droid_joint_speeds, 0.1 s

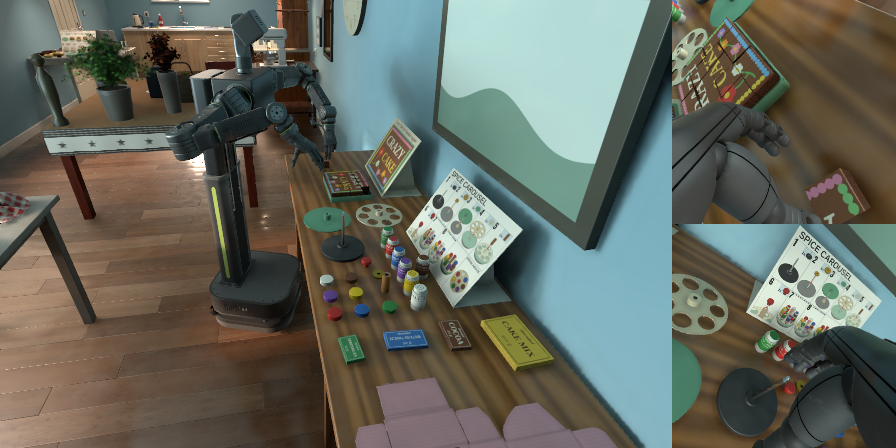R joints 126 104 -114 134 -108 72 -148, 392 -378 289, 0 0 -100, 100 0 0, 81, tips 13 -10 103, 18 89 104, 3 90 105, -11 90 102, -24 88 86. L joints 90 77 -123 125 80 -42 -25, 346 262 86, -7 23 -97, -31 92 24, 62, tips 12 -2 105, 20 -77 105, 5 -76 105, -8 -34 55, -17 -33 50. Torso joints 774. Base. Camera 671 -1563 806, -12 84 -53, 99 16 2

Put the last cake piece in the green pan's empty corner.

[0.00, 0.00, 0.00, 0.01, 0.00, 0.00, 0.00, 0.00, 0.000, 0.000, 0.000, 0.000, 0.000, 0.000, 0.000, 0.000, 0.000, 0.000, 0.000, 0.000, 0.000, 0.000, 0.000, -0.06, 0.08, -0.02, -0.05, 0.10, 0.01, -0.40, 0.24, 0.000, 0.000, 0.000, 0.000, 0.000, 0.000, 0.000, 0.000, 0.000, 0.000, 0.000, 0.000, 0.000, 0.000, 0.000, 0.000, 0.000, 0.000, 0.00]
